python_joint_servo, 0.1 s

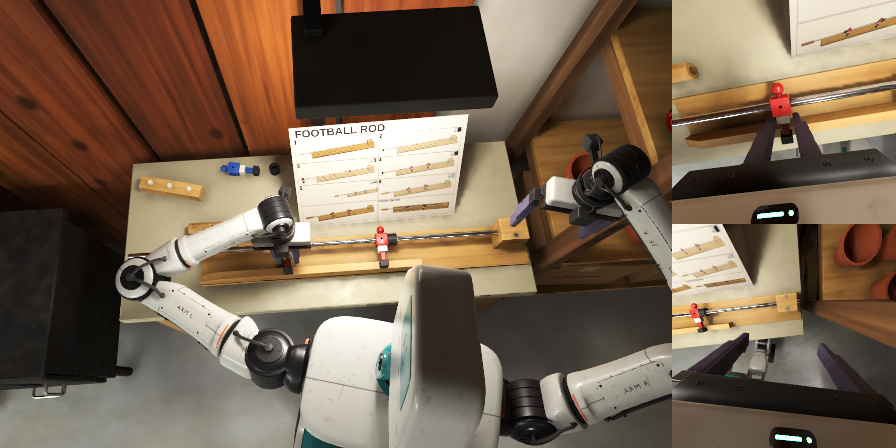R joints 149 43 -123 92 -50 100 -139, 414 -259 303, 0 0 -100, 0 -100 0, 128. L joints 73 74 -65 133 -83 101 72, 306 289 68, -7 -1 -100, 23 -97 0, 33. Torso joints 210. Base. Camera 9 108 1216, 33 6 -94, 19 -98 0
right.servo_j([2.600, 0.746, -2.143, 1.612, -0.866, 1.753, -2.426])
right.gripper.move(0.128)
left.servo_j([1.279, 1.287, -1.129, 2.318, -1.450, 1.769, 1.262])
left.gripper.move(0.033)
torso.move(0.210)
base.move(0.000, 0.000, 0.000)

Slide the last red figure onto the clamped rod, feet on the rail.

left.gripper.move(0.050)
